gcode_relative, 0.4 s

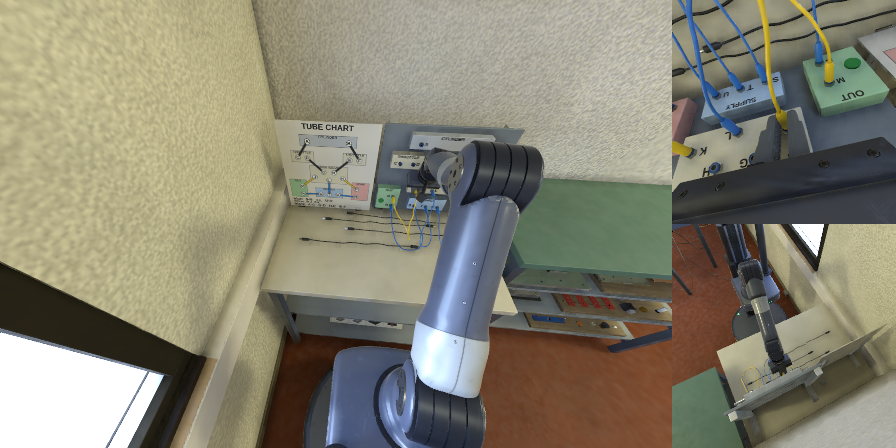R 713 -70 931, 50 1 -86, -2 100 0, 11. Camera 18 162 1486, 66 7 -75, 11 -99 0

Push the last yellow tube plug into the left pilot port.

G91 G1 X6.2 Y0.1 Z0.7 A0.0 B0.0 C0.0 S0.0
